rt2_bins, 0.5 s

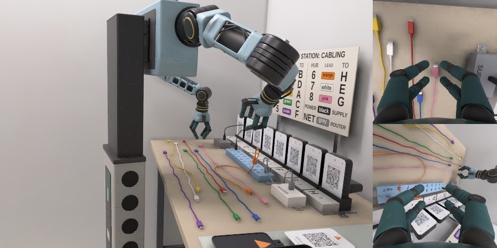R 333 -118 216, -1 71 -71, 1 71 71, 39, tips 19 -27 131, 19 28 131, -19 28 131, -19 -28 131. L 368 357 59, 2 17 -98, 99 -16 0, 19, tips 18 17 131, 19 -18 131, -19 -19 131, -19 18 131. Base. Camera -344 -1075 407, 40 90 -18, 92 -40 3

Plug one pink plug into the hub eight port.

0 128 128 128 128 128 128 167 128 128 128 128 128 128 128 128 128 128 128 128 130 134 110 128 128 122 251 128 124 128 128 132 128 128 133 128 128 124 128 128 128 128
